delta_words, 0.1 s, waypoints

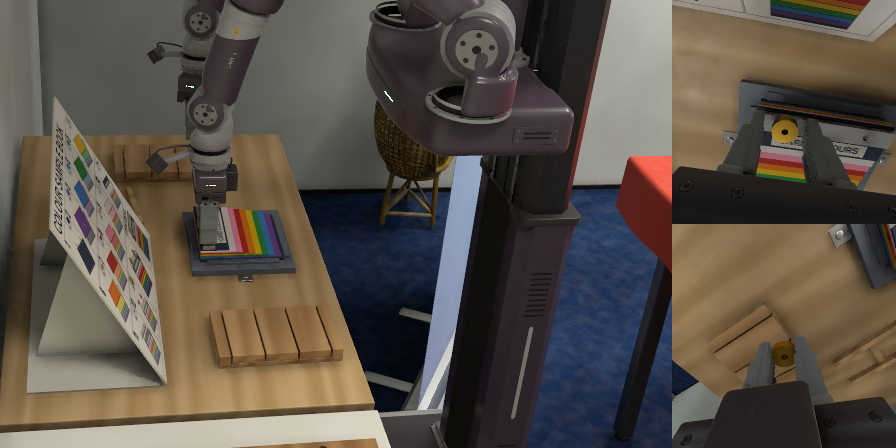R -183 886 1899, -1 100 0, -21 0 -98, 24. L -135 937 1627, 0 100 0, -18 0 98, 40. Base. Camera 996, 4 49 87, 100 -9 0

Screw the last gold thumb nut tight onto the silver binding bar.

R right 0 tipaway 0 close 24 L right 1 up 10 tipaway 0 B501500500
